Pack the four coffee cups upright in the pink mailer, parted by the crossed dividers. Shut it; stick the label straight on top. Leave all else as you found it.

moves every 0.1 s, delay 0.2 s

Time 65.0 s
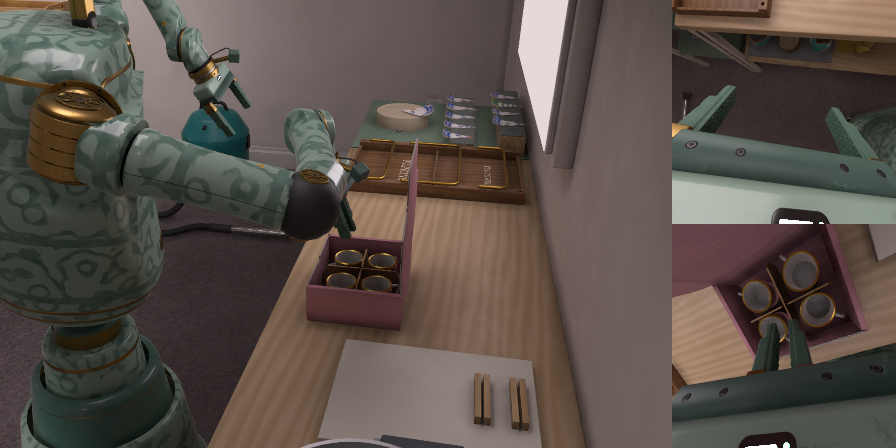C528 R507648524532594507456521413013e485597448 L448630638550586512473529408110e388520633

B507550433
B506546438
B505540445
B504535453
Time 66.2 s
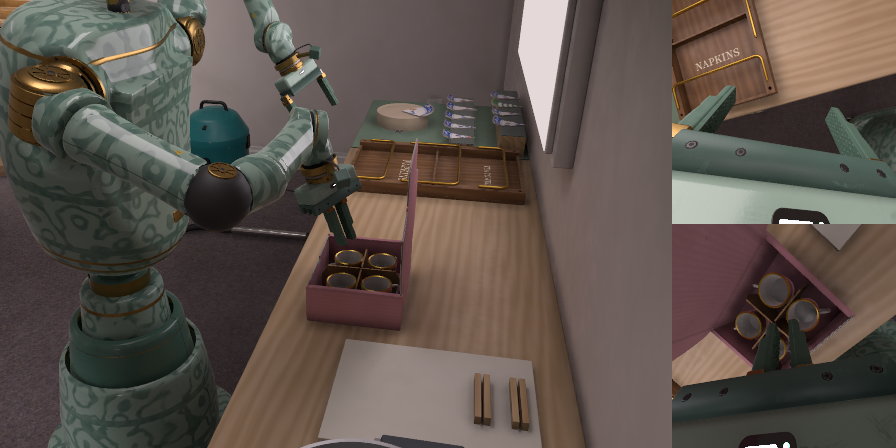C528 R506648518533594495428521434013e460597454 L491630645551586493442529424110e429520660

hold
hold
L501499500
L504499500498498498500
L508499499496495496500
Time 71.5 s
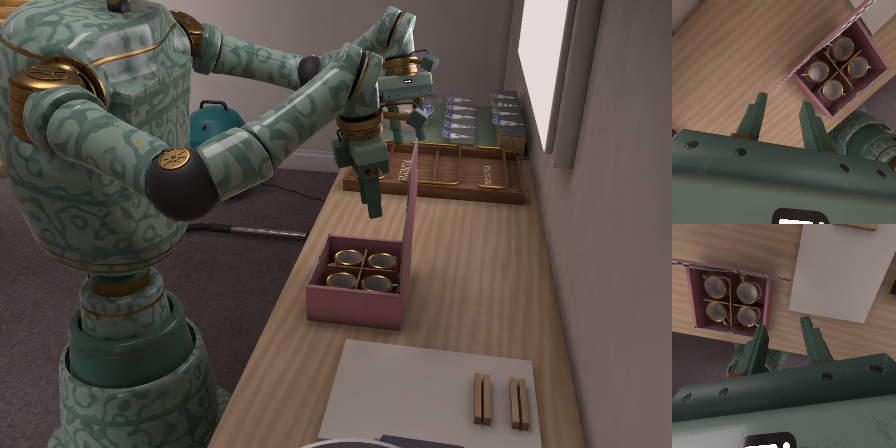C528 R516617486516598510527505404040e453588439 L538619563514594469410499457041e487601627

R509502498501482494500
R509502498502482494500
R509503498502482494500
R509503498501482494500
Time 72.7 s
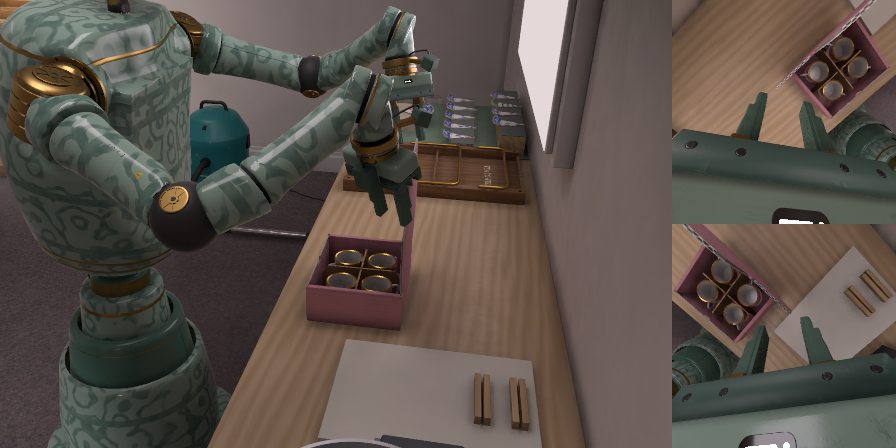C528 R524619484524594524571500429040e452598441 L538619563514594469410499457041e487601627

hold
L499499500
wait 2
R502515505 L501520495500499500500
R505530509 L502540490500498500500
R507534510 L504542489e491529486
R507530509 L505533490
R506525507 L503526491
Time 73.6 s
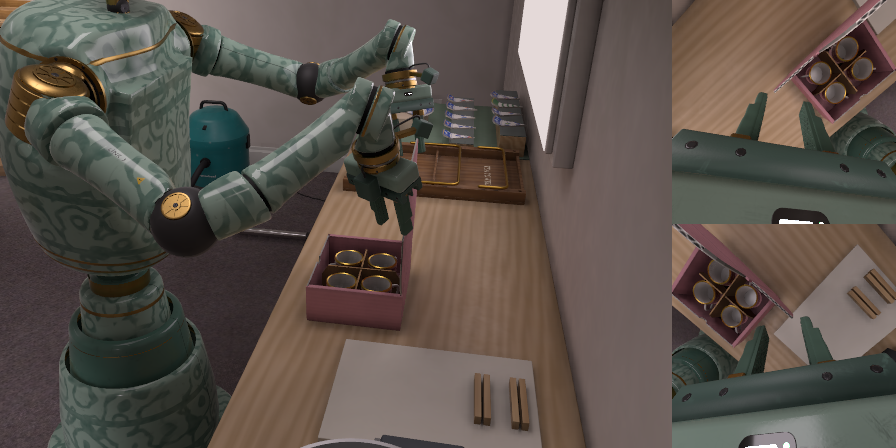C528 R526627487524594524571500429040e452604444 L538630560514594469410499456041e484609623

R504521506500500500495 L502521493500500499495
R498514505 L497513496
R492506505500500499489 L491506498500500500492
R487501507 L485502498
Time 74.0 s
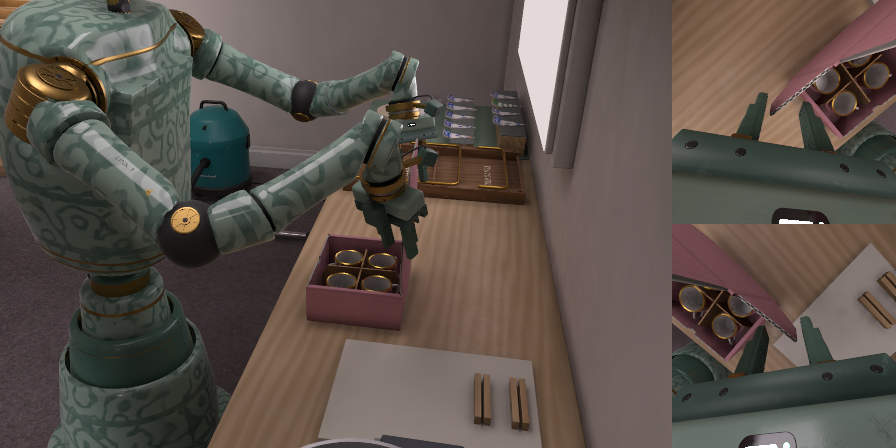C528 R528638490524594524571501429035e452609448 L540641557515594469410500456036e482615620

R485500509500501500492 L482500496499498500492
R488500509502507499500 L486500496498492499500
R493499507503514497494 L491500496496487498494
R495498505503517496500 L493499496495484498500
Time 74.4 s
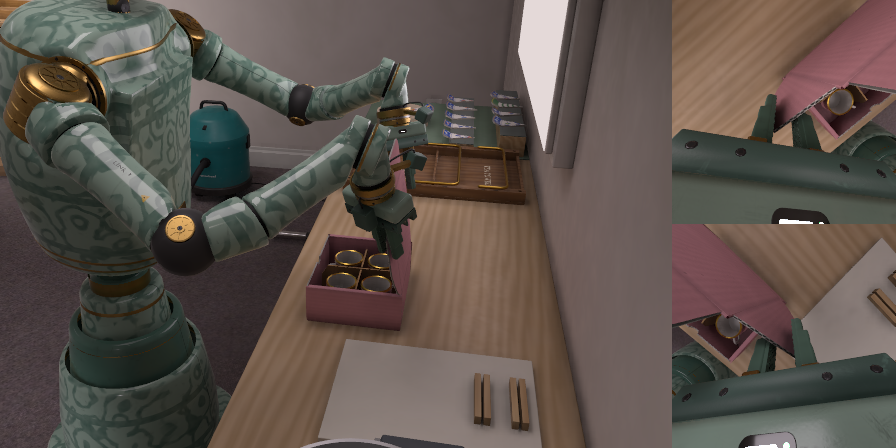C528 R523639493525594524569500428020e448612445 L534642556516594469412500453020e480617623

R496498506503517495500e492510499 L494499496495483497500
R497499507503517495500 L494499495496483497500
R497499507503517495493 L494499494496483497500
R497499507503517495494 L495499493496483496500
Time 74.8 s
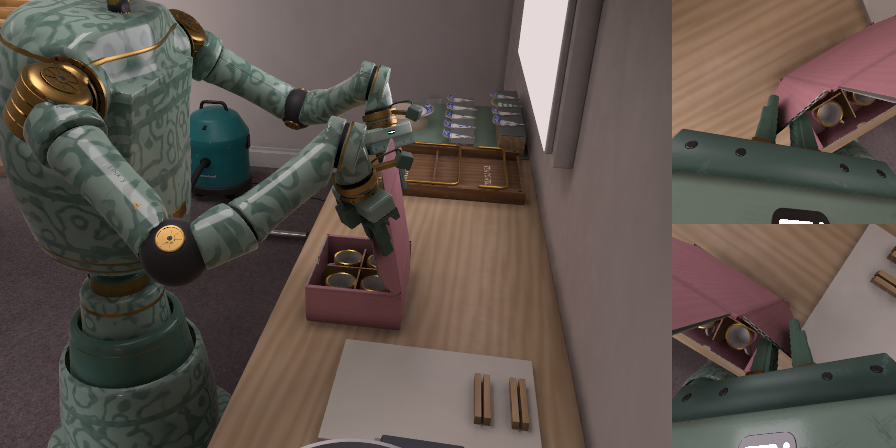C528 R521639495536591520549500413015e445615444 L531642554528591469425500433015e477621625

R497498506502517495500 L496499494496483496500e494510494
R498498507502517494500 L496499493496483496500
R498499508501517494500 L496500493497483495500
R498499508501517495500 L496500493498483495500
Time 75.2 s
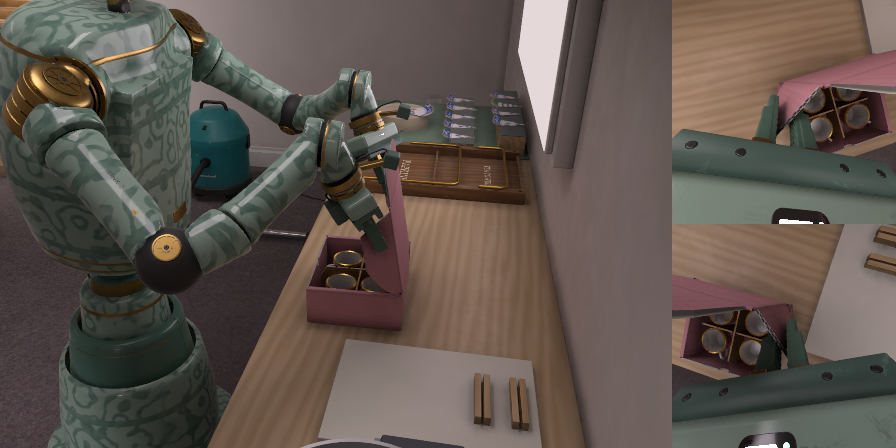C528 R520639497547587513526500403008e444618445 L529642552540587472445499417015e475624623

R499499508501517495500 L496499493498483495500
R500499507500517494500 L497499492498483495500
R500499508499517494500 L498499492498483495500
R500499507499517495500 L498500492499483495500
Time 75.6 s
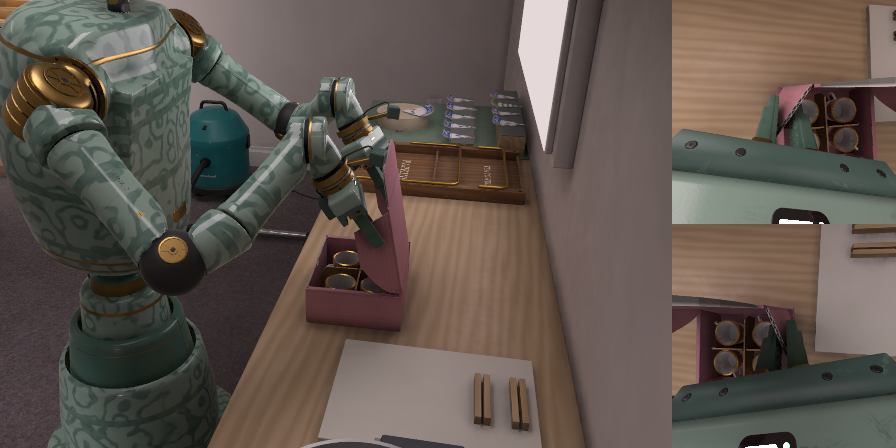C528 R520639500556583500500500400008e445620449 L528642549552583482468500405015e473627618

R500500507499516495500 L498500493499484495500
R500500505500510497500 L499500495500490497500
hold
L500499500
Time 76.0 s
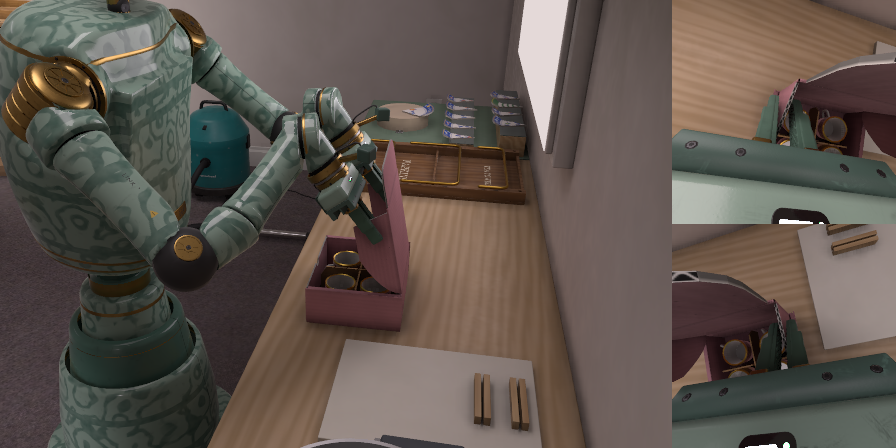C528 R520639503560579486476500403008e447623456 L527642546561579493490499400014e472630610

L500499501500500500500
R500500502499499500492
hold
R499500502
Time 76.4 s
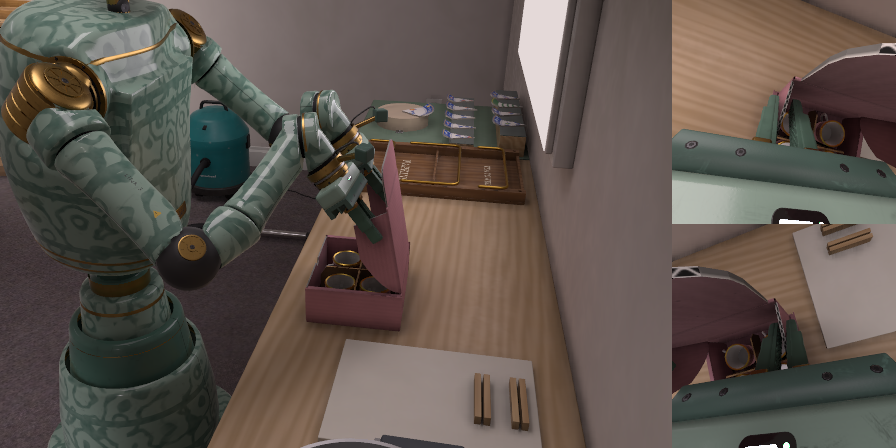C528 R520639503560579485475501403008e447623456 L527642546561579495492499400014e472630610

hold
R500499500500500500500
hold
hold
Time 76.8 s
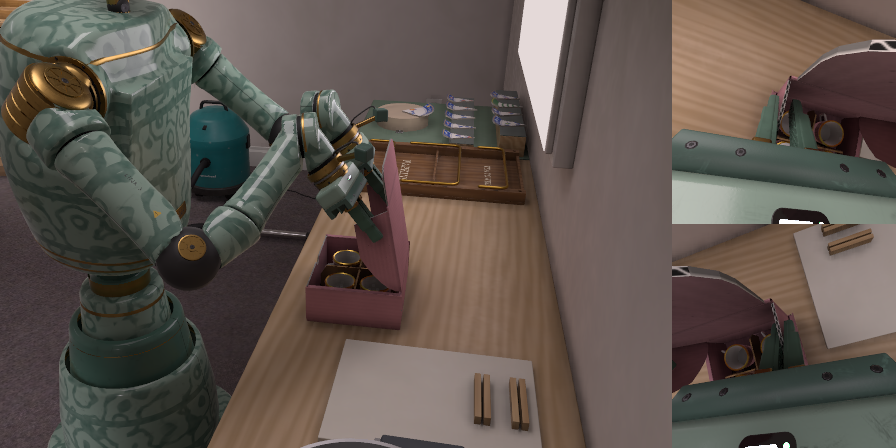C528 R520639503560578486475501403002e447623456 L528642546561579495492500400014e472630610

hold
hold
R498500501499500499500 L498500500500500499500
R494502502497500495500 L493504501499500492500
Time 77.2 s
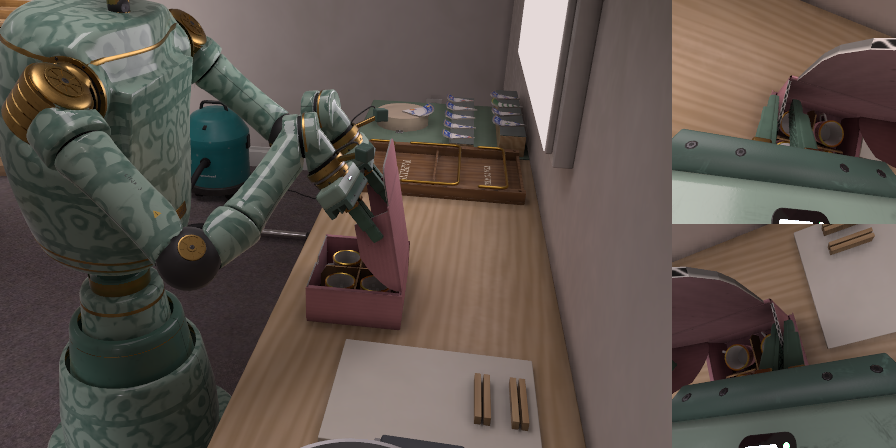C528 R520639503560579486475502403002e447623456 L528642546561579495492500400014e472630610

R490504503496500491500 L488507501498500485500
R489506503496500490500 L485509501498500483500
R489507503497500490500 L486510501498500483500
R490507502497499489500 L487510501497500482500
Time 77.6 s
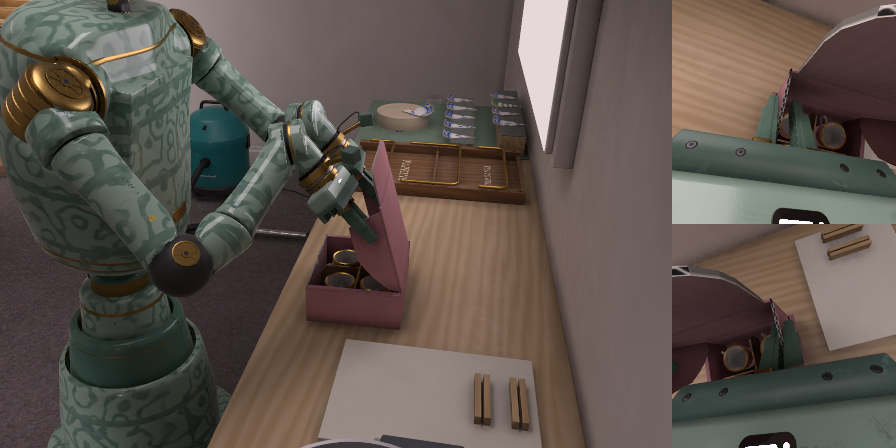C528 R517640504569570483475502403003e443626454 L524644547574566493491499400014e468633616

R490507503496500489500 L487510501497500482500
R490507503496500489500 L487511501497500482500
R490508502497500490500 L488512500497500483500
R491509502497500490500 L489513500497500483500
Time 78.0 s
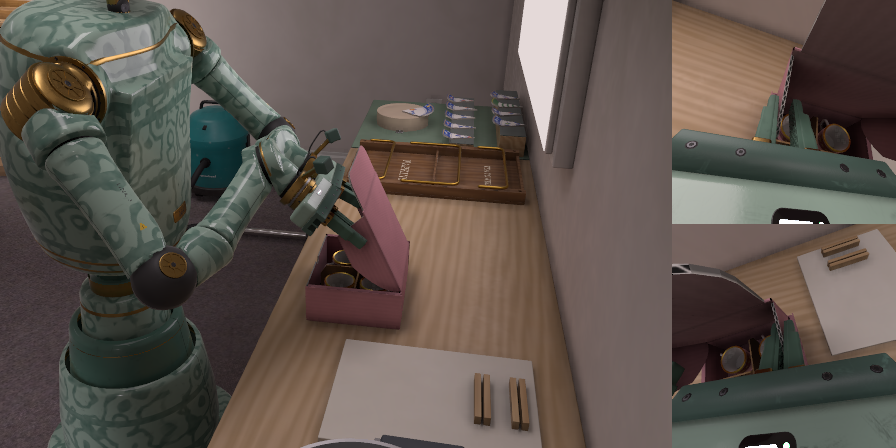C528 R513643505581556481476503403003e438629451 L518649547590543491491498400015e464635623

R492509502497500489500 L490514500498500482500
R492509502497500489500 L491514501498500482500
R492509502497500489500 L492514501497500482500
R493510502497500489500 L492515500497500482500
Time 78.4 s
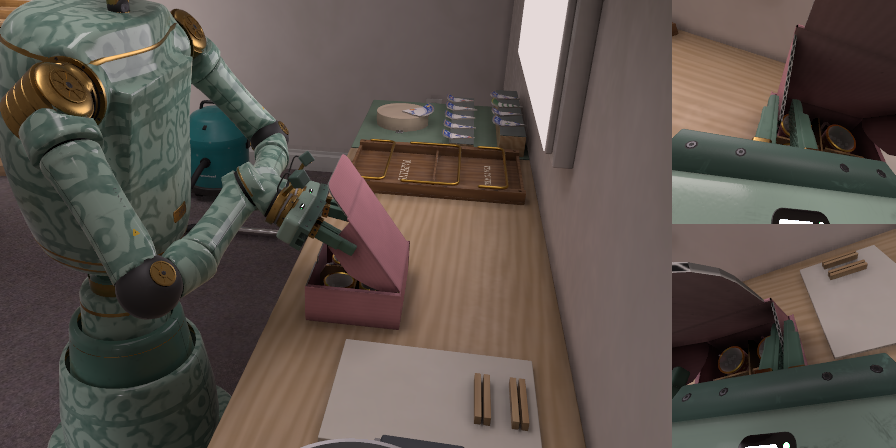C528 R509647505589540480476504403003e433631449 L514654548598518490491497400015e459638625

R494510502497500490500 L493514500498501483486
R496506501498500494500 L496508501499501490500
L499502502
L499500500
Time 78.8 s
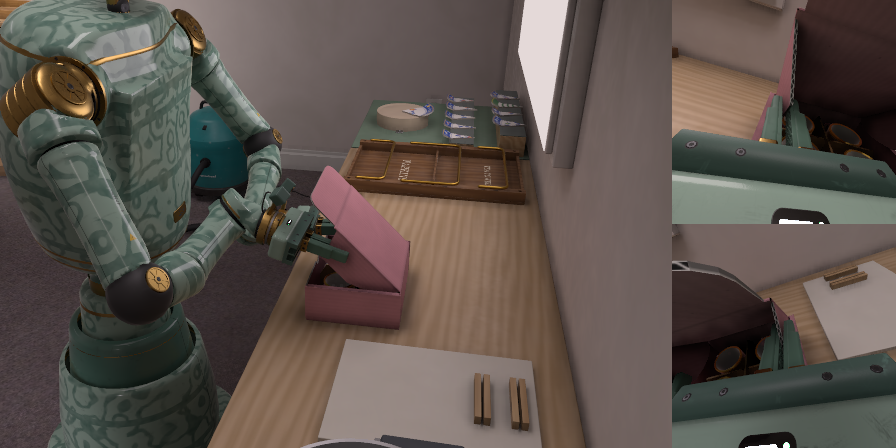C528 R507650505594526479477505403002e430633448 L512660548599495489489496401003e456641623

hold
hold
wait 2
R500500502500500501512
hold
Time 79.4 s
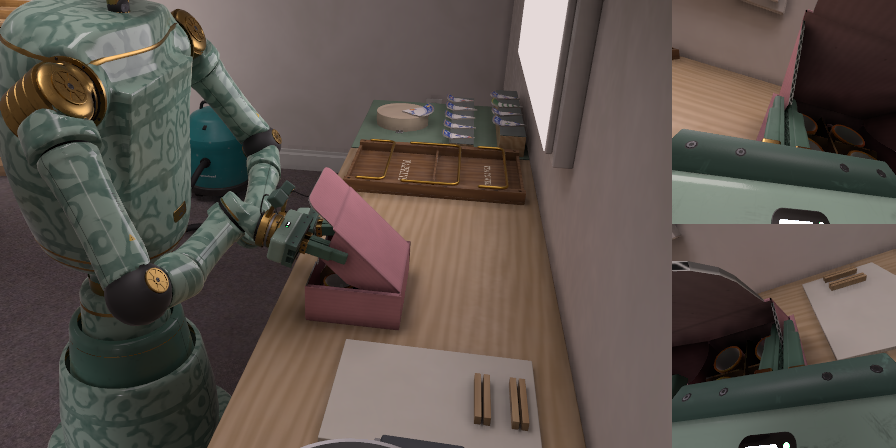C528 R507650505594526479477505403002e430633448 L512660549599495490489495401003e456641624

hold
R500500500 L500499499501500500500
R488496502
R467490507
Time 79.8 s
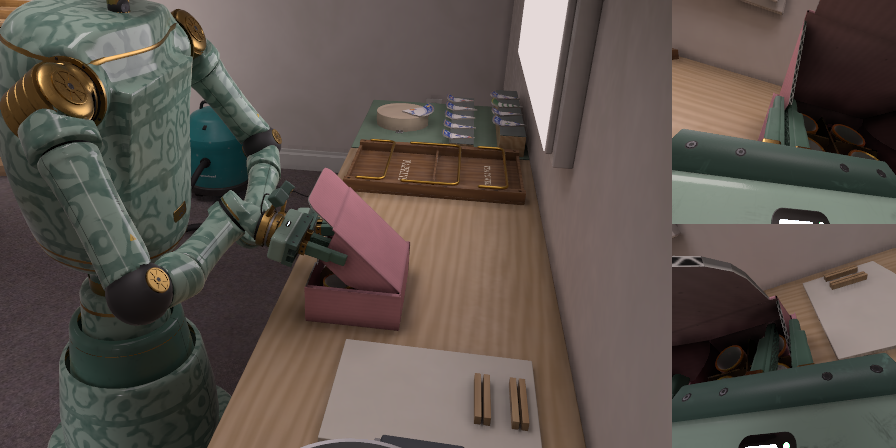C528 R507650506594527479477505403015e430633449 L511660549599495489489495401003e456641624

R464483503497497501500
R483477492493493502500
R503474482490489504500
R514474476489487505500 L501500500
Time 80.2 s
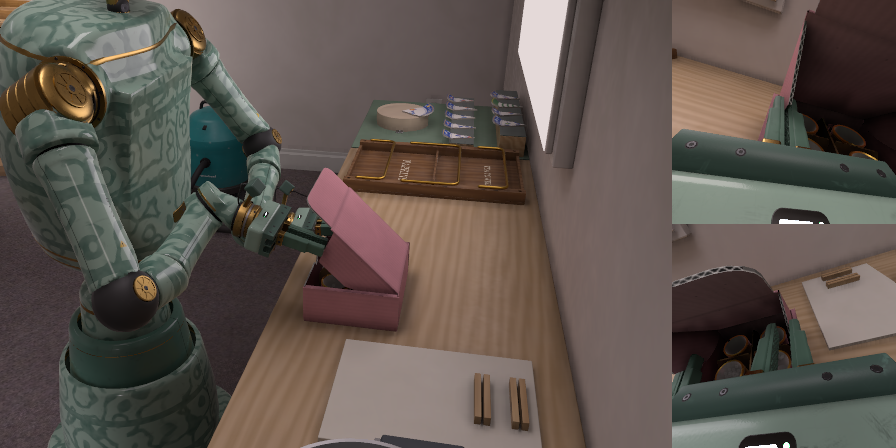C528 R496644506595527483482499402014e425633445 L511660548599495488488495401003e456641624

R517474476488486505500
R516475478488486506500
R514478482489486507500e500449470
R513481488489486507500
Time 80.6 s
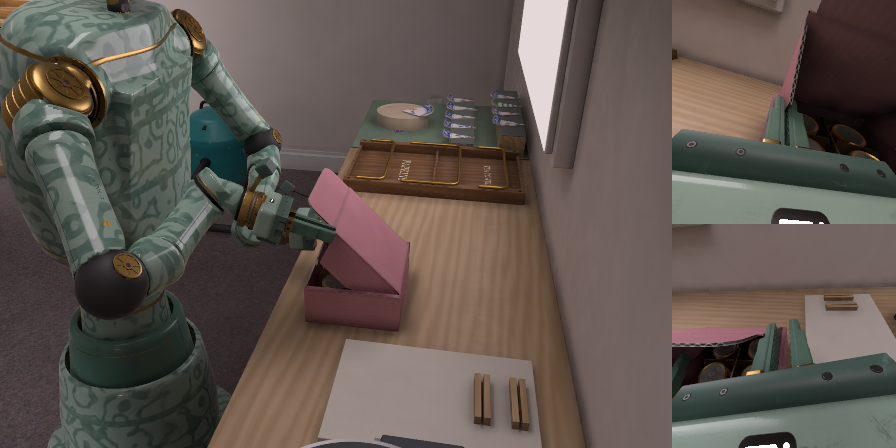C528 R502633496594533497503481402014e428613428 L511660548599495488488496401002e456641624

R511485494489487508500
R509488499489487510500
R507491504489487510500
R507492507489488511500
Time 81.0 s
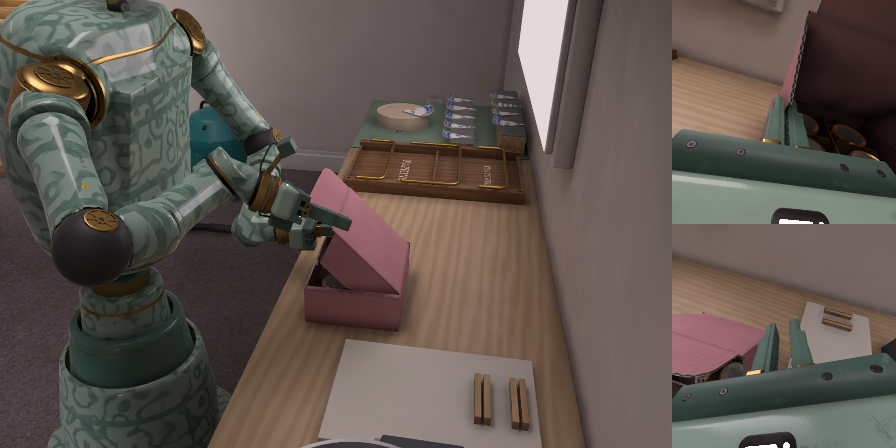C528 R507626492589545509526468409014e428596421 L511660548599495488488496401002e456641624

R506494510489488511500
R504496513489488511500
R503497515489489512540
R502498516490489512540
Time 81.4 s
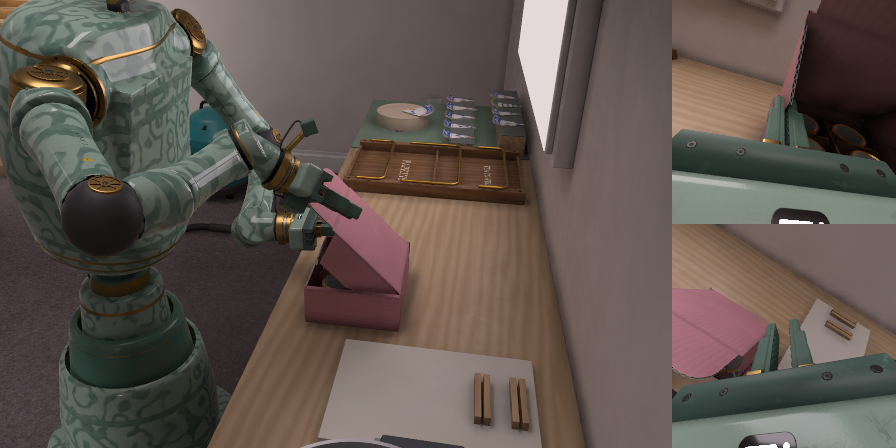C528 R510623497578561516548459422014e435587423 L511660548599495488488496401002e456641624

R502499517490489512540
R501499518490489513531
R501499520489490513500
R500500521489490513500
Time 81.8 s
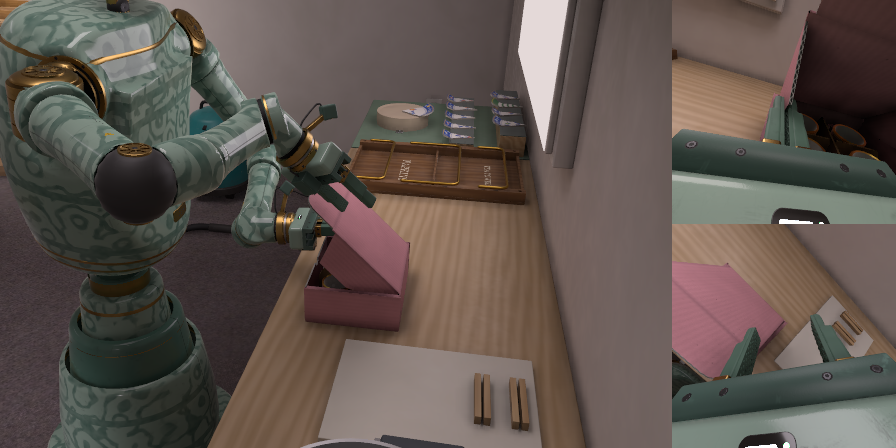C528 R511622504562576517567459438086e445579429 L511660548599495488488496401002e456641624

R500500520490489513500
R500500519490490512500
R500500520490490512500
R500499520490490513500
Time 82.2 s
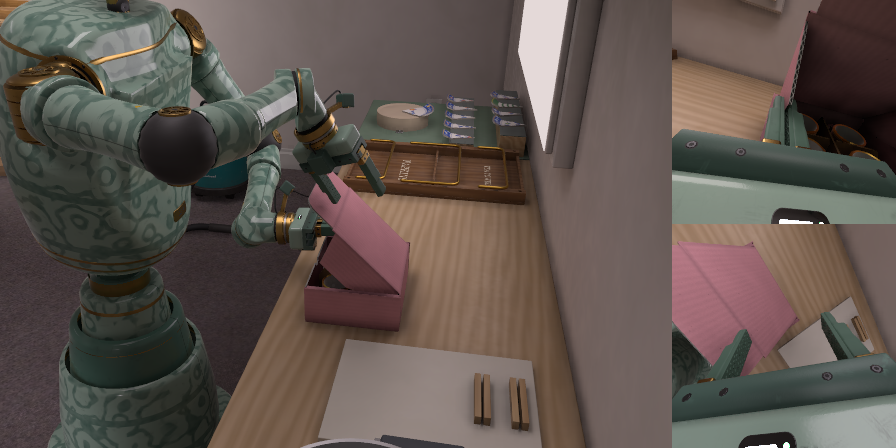C528 R511622513544589512583464456085e455572441 L511660548599495488488496401002e456641624

R500499519490490513500
R500499519490489512500
R497502518491491510500
R491508515493493508500
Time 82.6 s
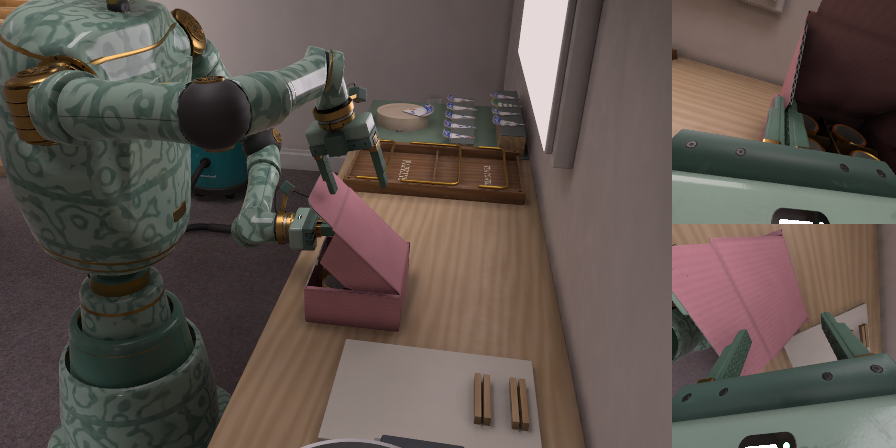C528 R511622522525597503594476475085e464566456 L511660548599495488488496401002e456641624

R487513509496496505500
R487515505
R490515502
R492518502500500500500
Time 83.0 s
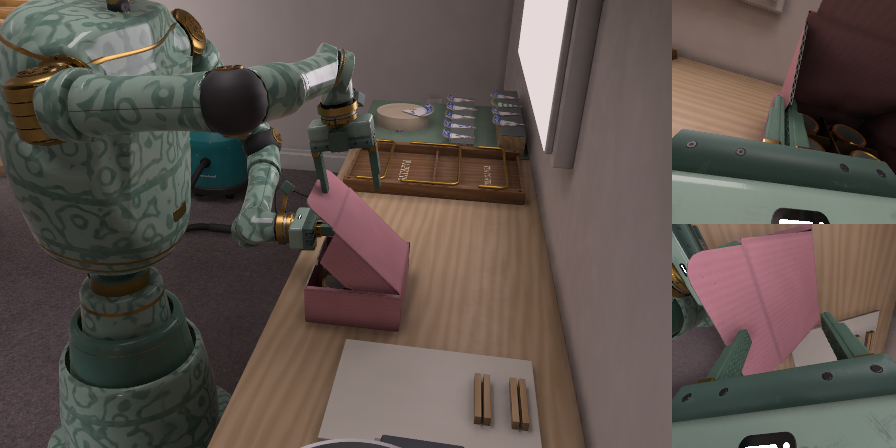C528 R507627526517598498597483483085e466567462 L511660548599494488488496401002e456641624

R493520502
R493521502
R494521501
R497520500
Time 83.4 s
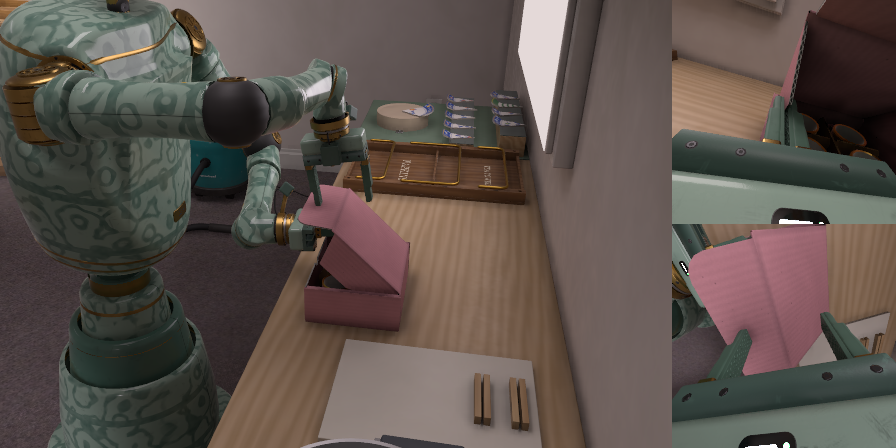C528 R504635527517598497597483484085e467571462 L511660548599494488488496401003e456641624

R502520499500500499495
R506517499
R508514499500500497488
R507511499500500496500
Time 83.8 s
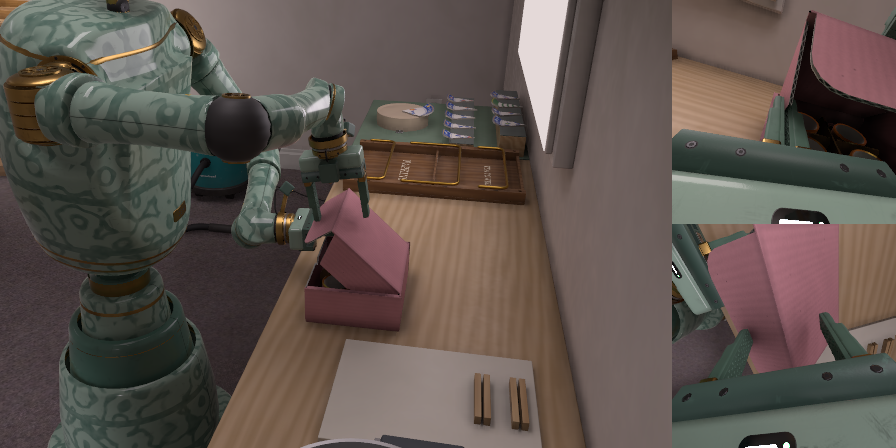C528 R505642527517598497597483484080e467577462 L511660548599495489488496401002e456641624

R505507498499500496490
R503505498499500496500
R501503499500500496492 L499499500500500499511
R499503500
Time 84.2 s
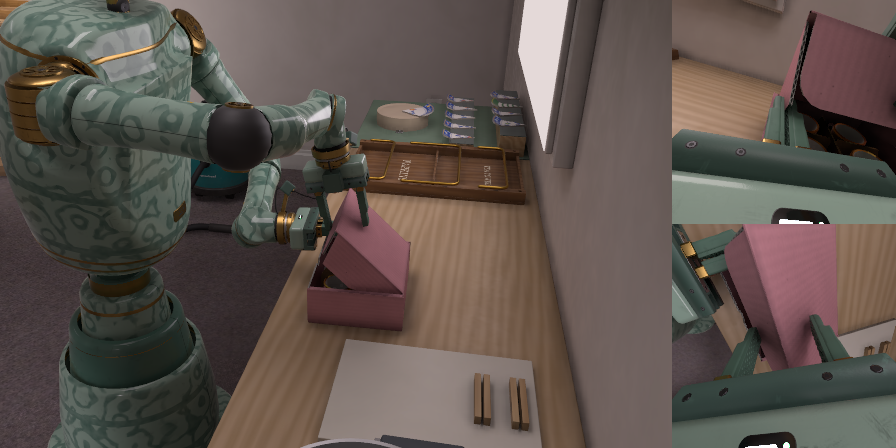C528 R507645526522598497596478484061e467579462 L512660548599495489489496401002e456641624

R497502500500501499497 L493500501
L483501502
L473502503e489506504
L466502504e486508504
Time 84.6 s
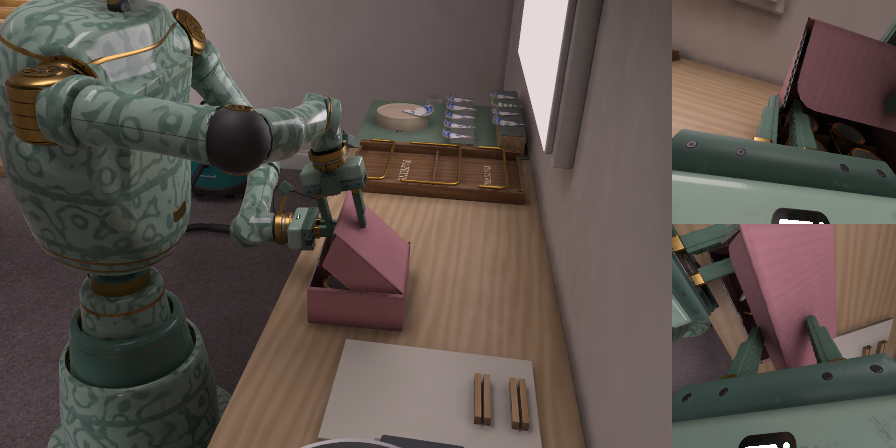C528 R506646526524597496596476484052e467580462 L508660549599495489489496401014e454642624

R497504501499500496500 L471498511
R493511501498500489500 L486493524
R490516502497500485500 L496490533
R490518502497500483500 L499488535
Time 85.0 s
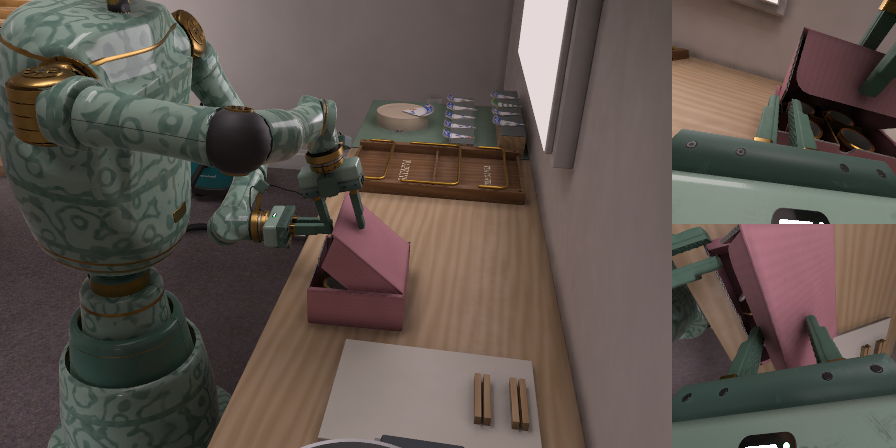C528 R505648527531595495594468484052e467581462 L497659554599495489489496401013e449643630

R492519502498500483500 L500490527
R493520502498500483500e501515509 L500495513
R495515502498500487500
R497507501499500494500
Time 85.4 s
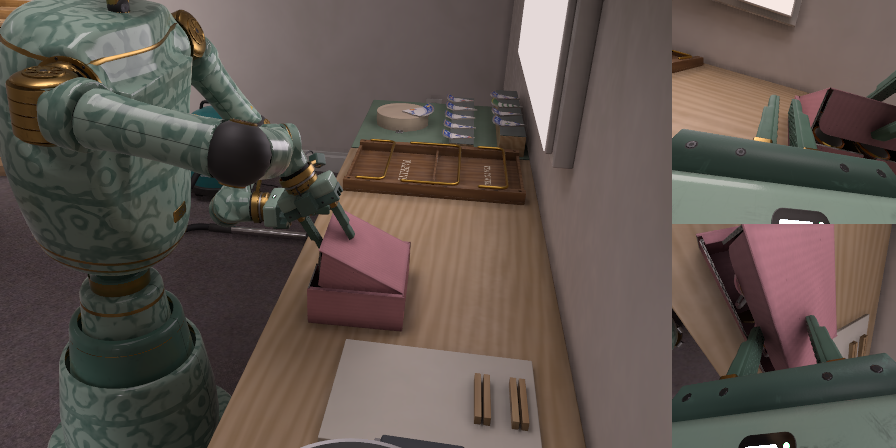C528 R502657527555583491582444486052e467586464 L497655565599495489488496401013e448638641

R499501500
hold
hold
R499502497501499504503
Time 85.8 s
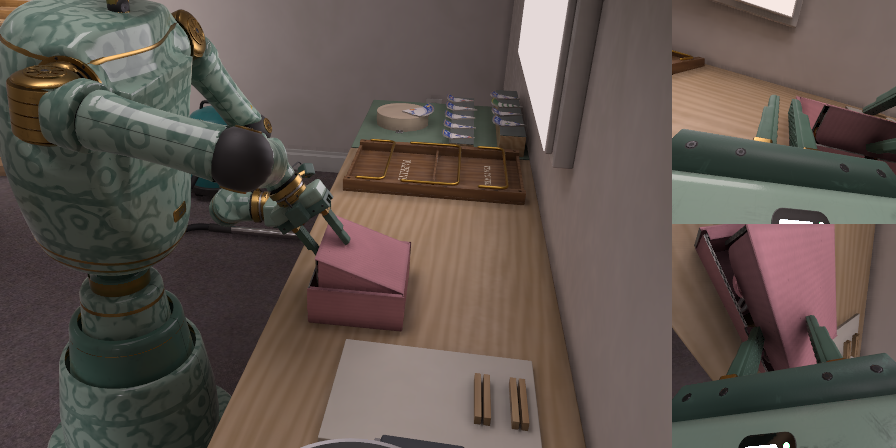C528 R501658527559580490579440487052e467588465 L497655565599494489489496401013e448639641

R498504496501498507512
R496505497501499508500
R493505499501500508514
R490508501501500508500
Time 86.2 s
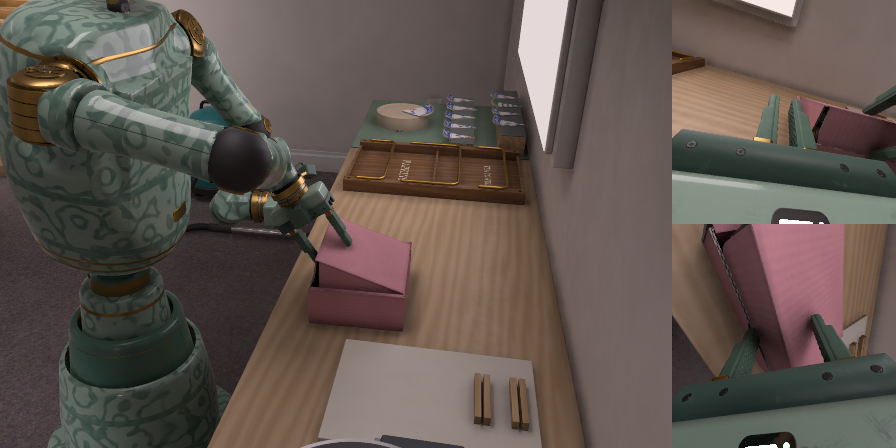C528 R500660526553584492584446488064e466588463 L497655565599494489489496401013e448639641

R491510502501500506507
R492513501
R494514501
R497514501
